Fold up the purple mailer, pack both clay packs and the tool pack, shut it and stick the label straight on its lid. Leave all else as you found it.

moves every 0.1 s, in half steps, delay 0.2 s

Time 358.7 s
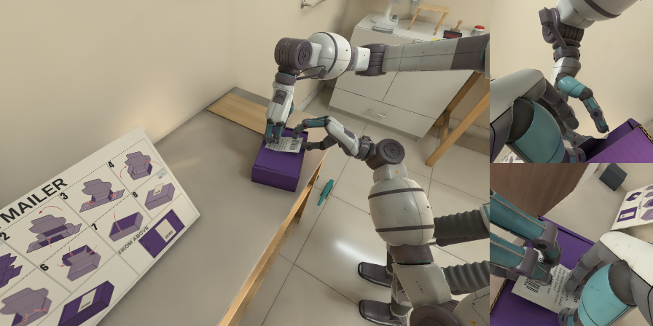C548 R535627399506599513454514412024t522536653i530580654m506581655e630596477 L552623391414549517546587481029t522469652i530419655m506419654e624658268

L519498492489500475500e502504518
Ri500514502m499505502 L527494491487500471500e501504524
L529492491489502469500t498505501e503504532
L531492493489502469500t497505501e504506538
Ri499512502 L523494491487500469500t498509501i500495500m500494501e501504544
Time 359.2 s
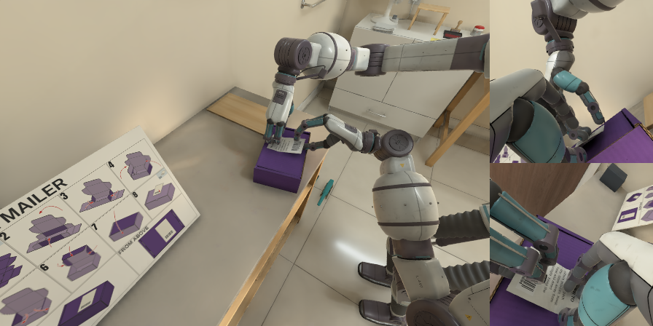C548 R535627398507599512455514412025t522536653i531581655m505581655e630596477 L554624389423562513558577476029t524468653i530419655m506419654e624659271

Ri499511502m500503501 L515496494487500469500t499508500i500492500m500492500e497502549
L505492475489500475500t500501499e493498525
Rm501502501 L494484442492500485500t501496500e490496483
Ri499510502 L474478424497498492500t501496500e483490456
L454478428499498494500e475484450
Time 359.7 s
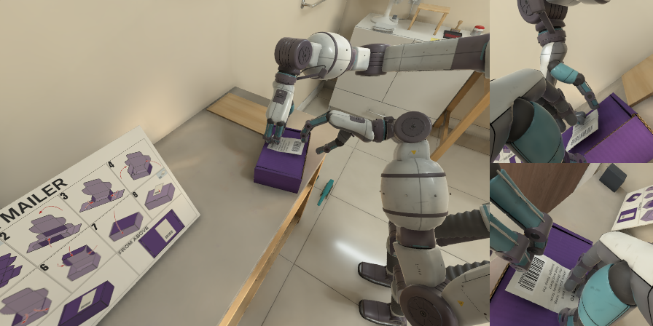C548 R536627398506599512454514412026t522536653i530583655m505582655e630596477 L561622384443582506576556467044t521476653i530411655m506412654e624660280

Ri499509502m500501501 L435480441t500503500i500497500m500496501e467480451
L424484448t500507500i500493500m500493501e463478454
L418484452t500509500i500491500m500490500e461476456
Ri499509502m500501501 L418484452i500493500
L418482452
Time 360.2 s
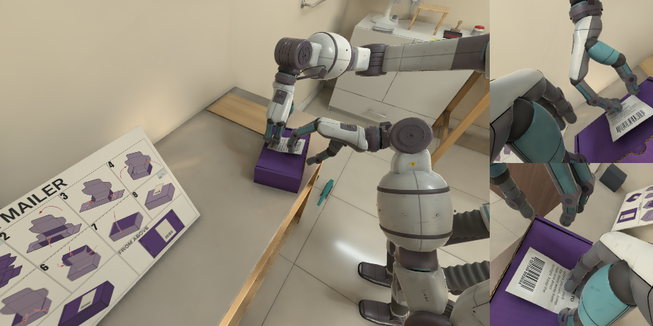C548 R536627398507599512454514412026t522536653i530582655m506582655e630596477 L547616366445584504578553467051t521478653i530406655m506406655e617655267

L418484452
L436488465
L468496483
Rm500501500
L498502502
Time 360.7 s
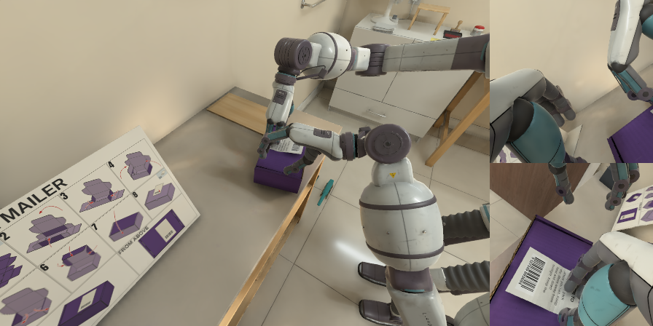C548 R535627398507599512455514412025t522536653i530581655m506581655e630596477 L528611355446584504578553467061t521483653i530401655m506400654e609649257

L496502502
Ri500509501
hold
L494506503
Ri500508502
hold
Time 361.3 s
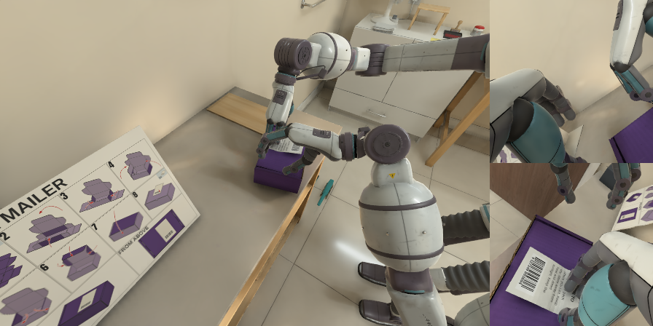C548 R535627398507599512454514412025t522535653i530581654m506581654e630596477 L528611355445584504578553468061t521483653i530401655m506400654e608648256

hold
R499500506
R504480504m500500501
R533478488
R560488477502498500500i500495499m500499499
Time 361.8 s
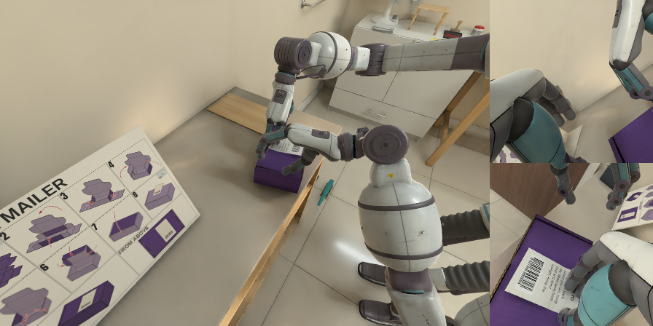C548 R536627399507599513454515412028t522535653i530587656m506582655e630596477 L528612355445584504578553468061t521483653i530401655m506400654e609649256

R548508483i500493498m500499499
R517520494i500493498
R500530500
R498528500500500500500
R500518502i500500501
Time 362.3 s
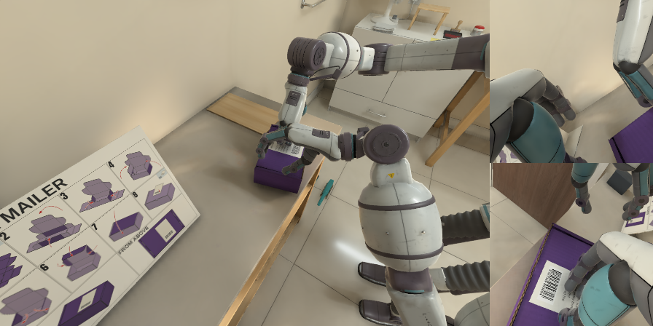C548 R545627395507599514455516412025t522535653i530582654m506581654e634597480 L528612355445584504578553468061t521483653i530401655m506400654e609649256

R502512504m500502501
R506494503i500503502e499490506
R514478499m500502501e499482508 Le495496494
R533476490
R551488484m499500500
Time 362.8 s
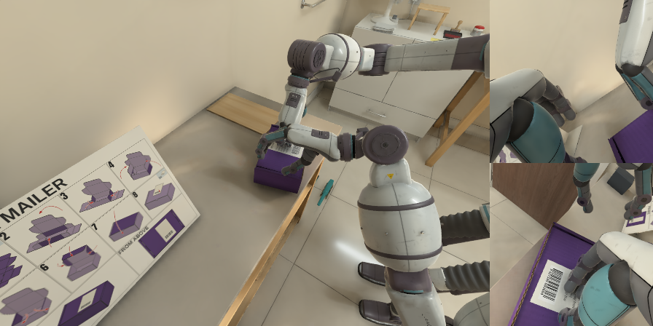C548 R545627395507599514455515412025t522535653i530581655m506581654e635597480 L528612355445584504578553468061t521483653i530401655m506400654e609649256

R541510488i500500499m500499499
R516520496
R500528500
R498528500
R500518500
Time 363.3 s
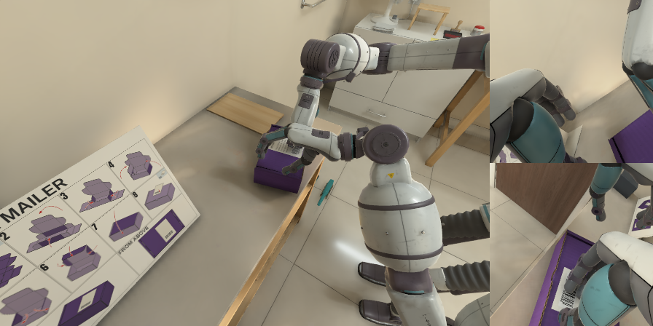C548 R553626393506599514455515412025t522536653i530581654m506580654e639597482 L528612355445584504578553468061t521483653i530401655m506400654e608648256

R502510504i500502501m500501501
R500480504i500503502
R505448508500502500500t500497500i501506502m500505501
R519440524496512504500t500493500i500507500m500507500
R537458544491524509500t500490500i500509500m500509500
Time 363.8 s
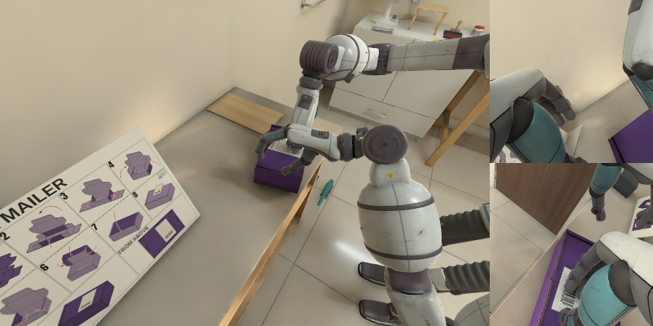C548 R553625393507599513455515412025t522535653i530581655m506581654e639597482 L527612355445584504578553468061t521483653i530401655m506400654e608648256

R548470555487532511500t500489500i500509500m500510500
R548472557487532513500t500489500i500510500m500510500
R546472555487532513500t500489500i500510500m500511500
R546474553487532511500t500491500i500509500m500509500e616460548
R546474553487532511500
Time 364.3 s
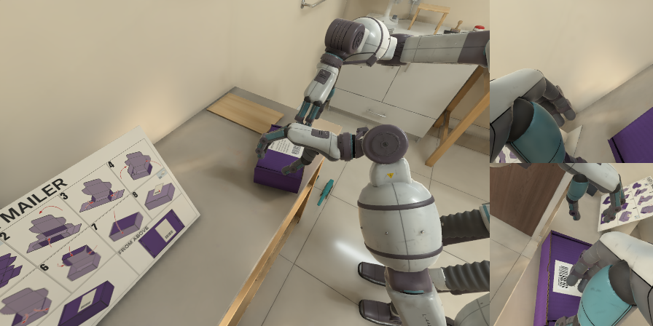C548 R563614405499600504434502425054t522521653i530595655m506595654e658592493 L528612355445584504578553467061t521483653i530401655m506400654e608648256

R546474555487532511500m500502500
R546474555487532513500
R544476552487528511500
R527484529491516507500
R509496509496506502500
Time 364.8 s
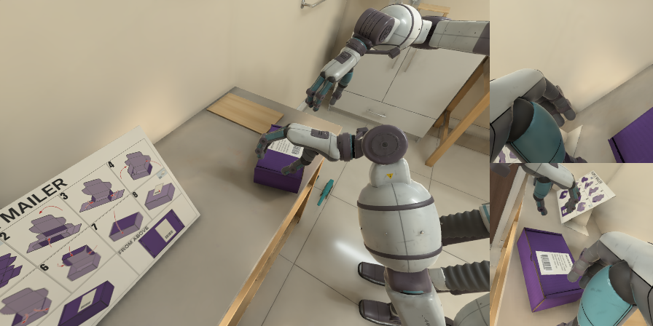C548 R575607419487599494415486449068t521514653i530602655m506602654e690579504 L528612355445584505578553467061t521483653i530401655m506400654e608648256

hold
hold
R500500500
hold
R502498500
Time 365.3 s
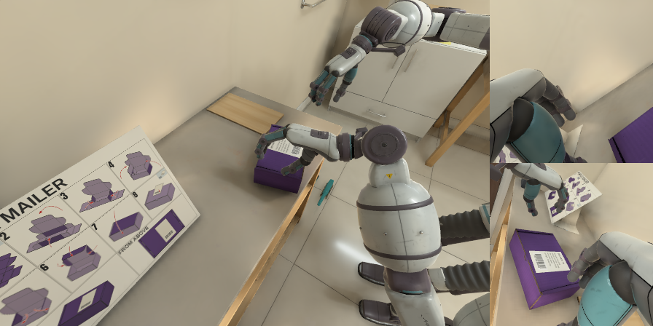C548 R577606422485598491413482454068t521514653i530602655m506602654e699571506 L527612355445584504578553468061t521483653i530401655m506400654e608648256

R502498500
hold
hold
hold
hold
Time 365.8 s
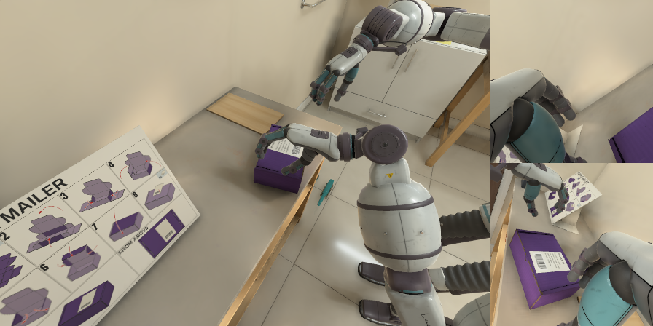C548 R577605422485598492413482454068t521514653i530602655m506602654e700571506 L527612355445584504578553468061t521483653i530401655m506400654e608648256

hold
hold
hold
hold
hold
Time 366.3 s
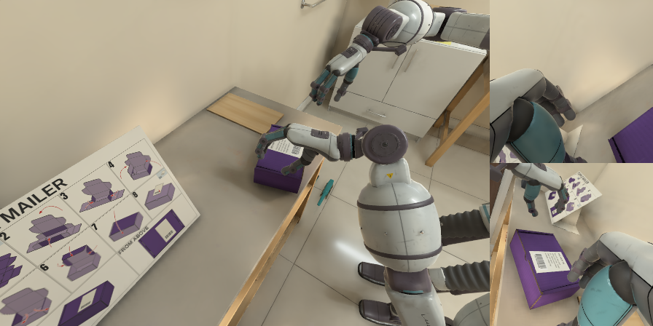C548 R577605422485598492413483454068t521514653i530602655m506602654e700571506 L528612355445584504578553468061t521483653i530401655m506400654e608648256

done
